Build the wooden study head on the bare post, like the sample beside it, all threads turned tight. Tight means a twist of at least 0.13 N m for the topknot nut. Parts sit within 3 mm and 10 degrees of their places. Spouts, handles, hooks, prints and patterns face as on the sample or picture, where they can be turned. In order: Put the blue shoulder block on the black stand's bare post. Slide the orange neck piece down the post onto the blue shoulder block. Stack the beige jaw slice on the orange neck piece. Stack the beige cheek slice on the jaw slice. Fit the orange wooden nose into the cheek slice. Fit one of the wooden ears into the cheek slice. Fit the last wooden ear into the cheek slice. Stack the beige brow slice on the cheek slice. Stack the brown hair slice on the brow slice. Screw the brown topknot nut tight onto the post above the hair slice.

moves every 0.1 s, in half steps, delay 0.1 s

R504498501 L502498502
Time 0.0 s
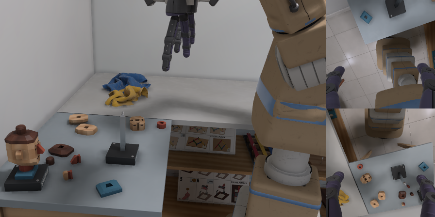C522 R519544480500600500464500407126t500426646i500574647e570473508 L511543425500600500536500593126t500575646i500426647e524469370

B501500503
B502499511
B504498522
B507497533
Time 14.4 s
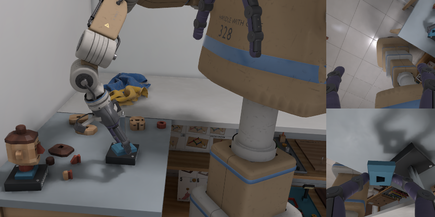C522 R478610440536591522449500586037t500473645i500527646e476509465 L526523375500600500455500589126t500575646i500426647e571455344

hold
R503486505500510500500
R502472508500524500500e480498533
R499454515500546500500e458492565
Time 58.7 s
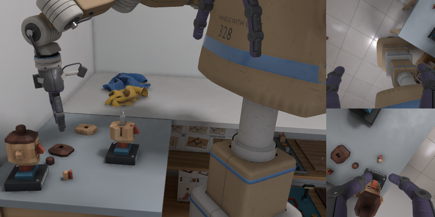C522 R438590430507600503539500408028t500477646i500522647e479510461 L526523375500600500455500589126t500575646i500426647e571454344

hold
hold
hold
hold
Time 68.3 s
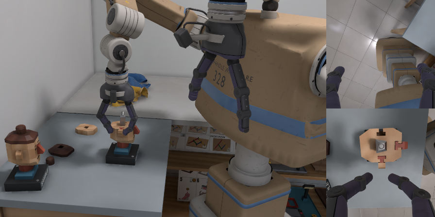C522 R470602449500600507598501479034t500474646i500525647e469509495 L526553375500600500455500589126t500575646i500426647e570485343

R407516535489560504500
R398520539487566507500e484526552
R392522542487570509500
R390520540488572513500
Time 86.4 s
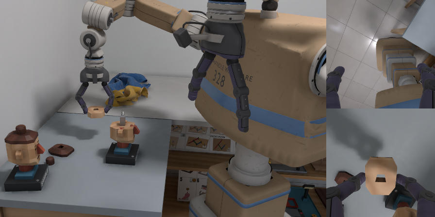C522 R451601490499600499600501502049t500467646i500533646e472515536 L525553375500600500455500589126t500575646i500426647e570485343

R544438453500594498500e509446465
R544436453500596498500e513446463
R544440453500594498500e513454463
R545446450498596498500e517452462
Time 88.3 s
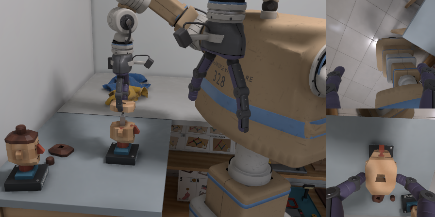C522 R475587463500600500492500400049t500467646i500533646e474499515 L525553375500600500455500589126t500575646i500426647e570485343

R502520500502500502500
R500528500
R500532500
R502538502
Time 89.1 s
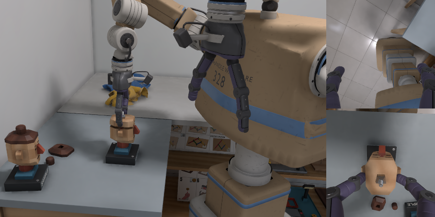C522 R474600463499600501492501400051t500467646i500534647e470506510 L525553375500600500455500589126t500575646i500426647e570485343

Rt500495500i500504500
Rt500491500i500508500
R502498500t500493500
Rt500496500i500504500
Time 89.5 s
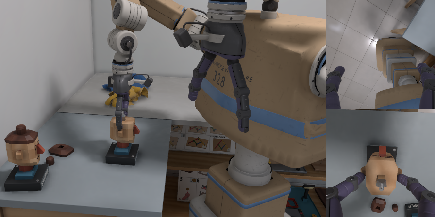C522 R474600463499600501492501400063t500460646i500540647e469506510 L526553375500600500455500589126t500575646i500426647e570485343

R500494500
R494488501
R482480502
R466478505500492500500
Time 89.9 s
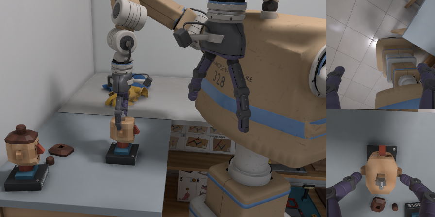C522 R473599463499600501492501400068t500458646i500542647e470505511 L526553375500600500455500589126t500575646i500426647e570485343

R454484507500480500500t500492500i500508500
R442504507500464500500t500491500
R430524508500448500500
R416538509500434502500
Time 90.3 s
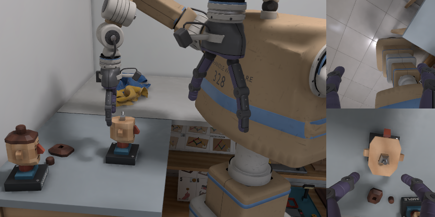C522 R462599464500600501510501401081t500451646i500548647e469507513 L526553375500600500455500589126t500575646i500426647e570485343

R406542511498424502500e481540487
R400546512498418502500i500501500e476554482
R400546512500418500500e477558476
R406544511500424502500e482552461
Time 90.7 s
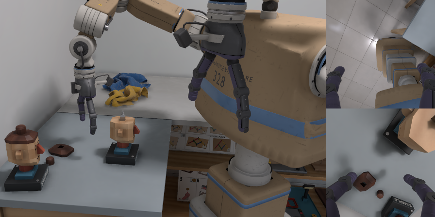C522 R442608466500600500560500420084t500449646i500550647e465517510 L525553375500600500455500589126t500575646i500426647e570485343

R414544511500428502500e485554456
R436546507500438502500e487558464
R462546504500454502500
R484536501499472504500
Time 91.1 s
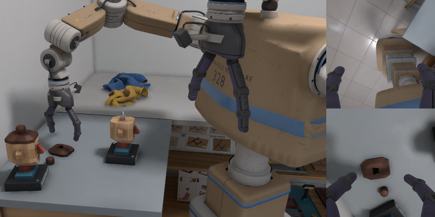C522 R426618468501600500590499457085t500449646i500550647e462527503 L525553375500600500455500589126t500575646i500426647e570485343

R496524501499484504500
R502510500500494502500
hold
R504498499500500500500
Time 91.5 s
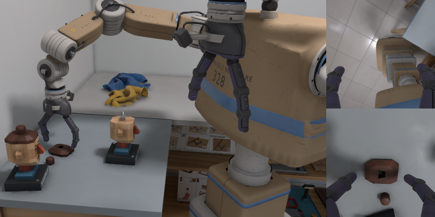C522 R424623468500600500594500467085t500449646i500550647e462529502 L526553375500600500455500589126t500575646i500426647e570485343

hold
R504500501
R504506501
R504514499
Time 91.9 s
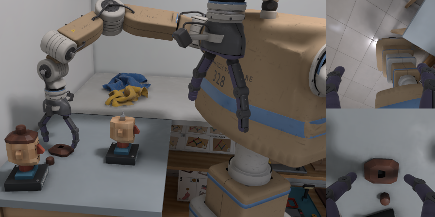C522 R425623468500600500594500467085t500449646i500550647e462530502 L525553375500600500455500589126t500575646i500426647e570485343

R504522499
R504524499t500509500i500492500
R502520502t500513500i500488500
R502510502i500488500
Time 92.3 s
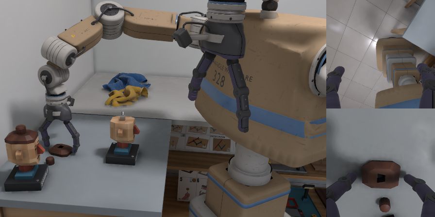C522 R425629468500600500594500467078t500453646i500547647e461533501 L525553375500600500455500589126t500575646i500426647e570485343

Ri500488500
Rt500496500i500495500
Rt500501500i500488500
Rt500506499i500481498
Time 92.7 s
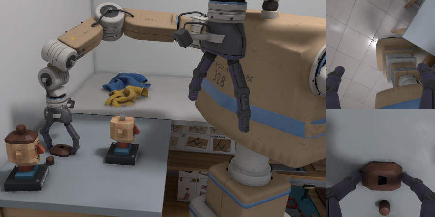C522 R425629468501600500594499467070t500458646i500544646e461534501 L526553375500600500455500589126t500575646i500426647e570485343

Rt500510499i500477497
Rt500510499i500480498
R502498502t500513498i500479497
R502488502i500479497
R502468502
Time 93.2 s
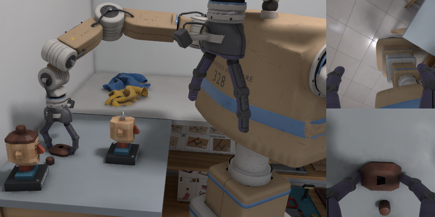C522 R425629468500600500594500467066t500458646i500541646e461533501 L525553375500600500455500589126t500575646i500426647e570485343

R508434500500498500500
R518408498500496500500
R536392495500494500500
R552392496500492500500
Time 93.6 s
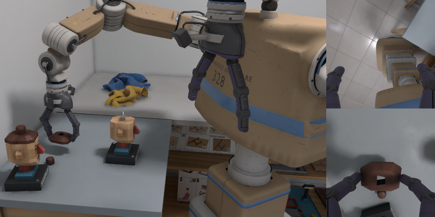C522 R428612468500600500595500469066t500458646i500541646e463523506 L525553375500600500455500589126t500575646i500426647e570485343

R570398492500486500500
R584410491502484498500e525434522
R594418491502482498500e532428516
R602428490504482497500e535432511
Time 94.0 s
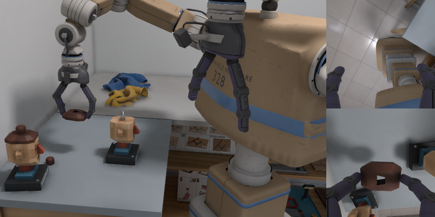C522 R444593466499600500598501480066t500458646i500541646e468508513 L525553375500600500455500589126t500575646i500426647e570485343

R610440488502482498500e529448511
R612456488502484498500e527454505
R604486489502488498500e520468498
R590508492e508488490
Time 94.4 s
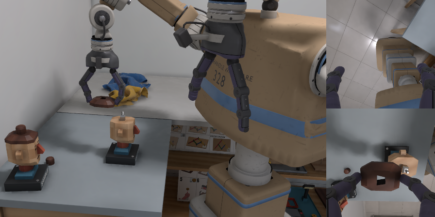C522 R465585464499600501600501491066t500458646i500541646e474498515 L526553375500600500455500589126t500575646i500426647e570485343

R566516493501498496500e498500490
R538514496
R518506498
hold
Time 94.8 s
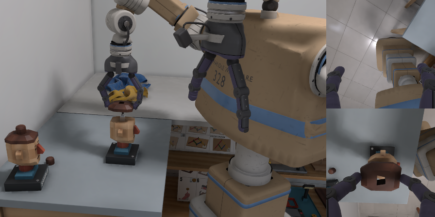C522 R474588463500600501600500491066t500458646i500541646e474498513 L525553375500600500455500589126t500575646i500426647e570485343

hold
R502498500
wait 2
R502506500
R504518499
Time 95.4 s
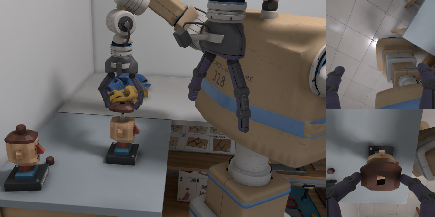C522 R474588463500600501600500491066t500458646i500541646e474499513 L525553375500600500455500589126t500575646i500426647e570485343

R504528501498498500500
R502534502t500512499i500481498
R502530502t500505500i500492500
R502522500t500499500i500501500
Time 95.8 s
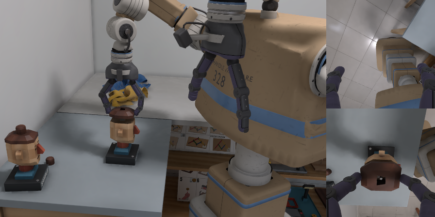C522 R475595463501600501600499492066t500458646i500541646e471503512 L525553375500600500455500589126t500575646i500426647e570485343

R504512499t500497500i500503500
Rt500496500i500504500
Rt500493500i500507500
Rt500495500i500506500
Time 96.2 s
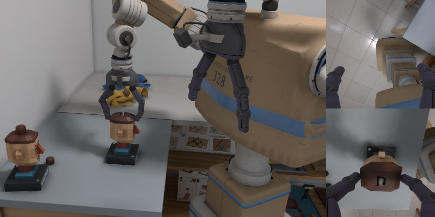C522 R475597463500600500600500492073t500455646i500544646e470504511 L526553375500600500455500589126t500575646i500426647e570485343

Rt500497500i500504500
Ri500501500
R501490494
R500480482
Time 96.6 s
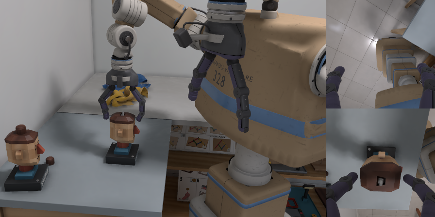C522 R475597462500600500600500492081t500451646i500549646e471504511 L525553375500600500455500589126t500575646i500426647e570485343

R497462464500494500500
R492450451500488500500
R478456449500482500500
R459474457500478500500t500505500i500495500e510488459
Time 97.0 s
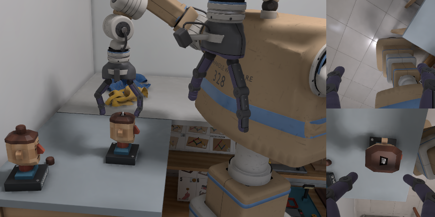C522 R472589453501600501600499500081t500451646i500549646e473500504 L526553375500600500455500589126t500575646i500426647e570485343

R429500473500476500500t500512500i500488500e501504465
R410524487498474502500i500488500e490520471
R396542498498474502500t500509500i500488500
R395546505498474502500t500511500i500488500e476550472
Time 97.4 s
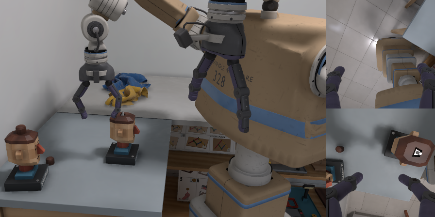C522 R454592449501600501598499518059t500462646i500537647e472502498 L525553375500600500455500589126t500575646i500426647e570485343

R393550507498474502500t500502500i500497500e471566469
R393554507498474502500t500506499i500491499e476570460
R399562506499476504500t500502500i500499500e482578449
R409572506499480504500t500506499i500492499e488592439
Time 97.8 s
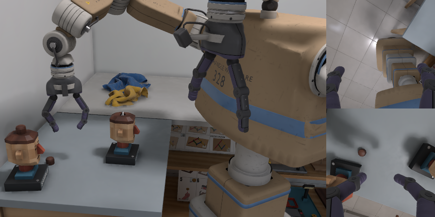C522 R432604450501600500593499536044t500469646i500529646e467516490 L525553375500600500455500589126t500575646i500426647e570485343

R436582505500486502500t500502500i500498500e491598443
R462584504500490502500t500503499i500495499e499588453
R484568503t500501501i500501501e502566471
R495542503t500503500i500495499e501542485
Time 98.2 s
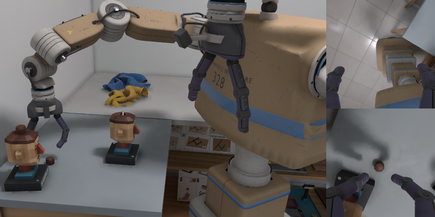C522 R422620450501600500590499543037t500472645i500526646e467533480 L525553375500600500455500589126t500575646i500426647e570485343

R503520504t500500501i500502501e503522493
R505508503
hold
hold
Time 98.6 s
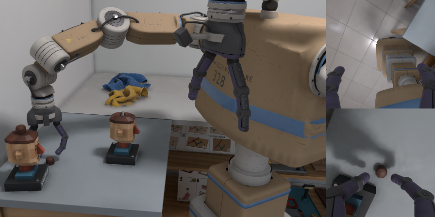C522 R422623450500600500590500543038t500472646i500527647e466535480 L526553375500600500455500589126t500575646i500426647e570485343

hold
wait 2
R507496505
hold
hold
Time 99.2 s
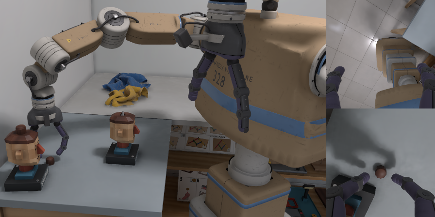C522 R422623451500600500590500543039t500472646i500527647e466535481 L526553375500600500455500589126t500575646i500426647e570485343

hold
R504510501500498500500
R504522501t500505500i500495500e504530487
R504524501500498502500e504532489
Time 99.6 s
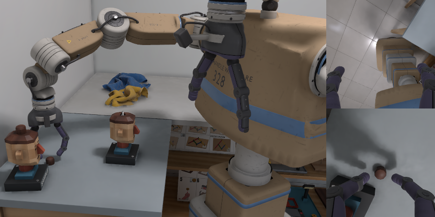C522 R422626451500600500590500544037t500473646i500527647e466537480 L526553375500600500455500589126t500575646i500426647e570485343

R505518503498498502500t500505500i500495500
R503508504t500505500i500495500
Rt500505500i500495500
Rt500505500i500495500
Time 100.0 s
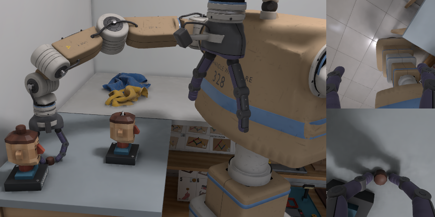C522 R422628451500600500589501545024t500480646i500521647e466540481 L526553375500600500455500589126t500575646i500426647e570485343

Rt500505500i500495500
R504496501t500503499i500496499
R504486501500496500500t500508497i500487495
R505472503500490500500t500514494i500478490
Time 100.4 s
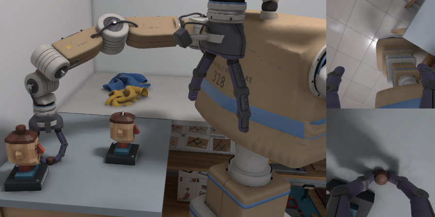C522 R422628451500600500589501546020t500482646i500519647e466539480 L525553375500600500455500589126t500575646i500426647e570485343

R505456503500474500500t500516493i500476489
R507440503500456500500t500516493i500476489
R507420503500434500500i500476490
R507408503500420500500e512440498
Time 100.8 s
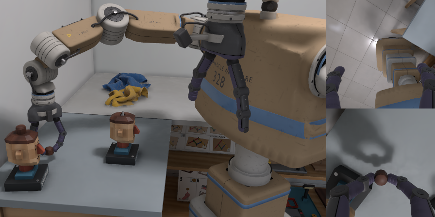C522 R422616451499600499571501570018t500483645i500518646e466529483 L525553375500600500455500589126t500575646i500426647e570485343

R515404505500412500500e512434508
R530410508500408500500e511434516
R547426513502408500500e511436533
R562436516500408500500
